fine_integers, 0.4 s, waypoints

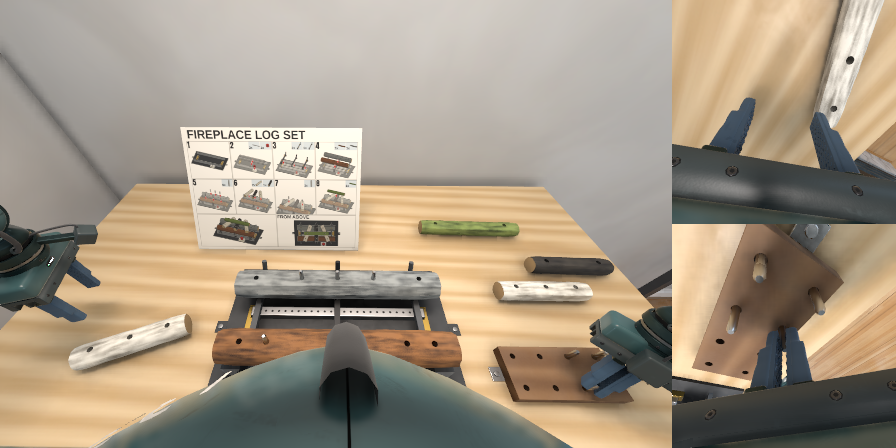R 222 -422 45, -23 22 -95, -69 -73 0, 7. L 316 474 101, 1 0 -100, -95 -30 -1, 58. Base. Head 2 46. Camera 110 3 526, 70 2 -72, 3 -100 0
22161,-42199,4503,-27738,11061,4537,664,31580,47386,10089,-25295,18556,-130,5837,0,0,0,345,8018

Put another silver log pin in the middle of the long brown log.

22217,-41265,9196,-27737,11071,4533,45,31578,47387,10088,-25295,18556,-130,5837,-1,1,1,347,8018
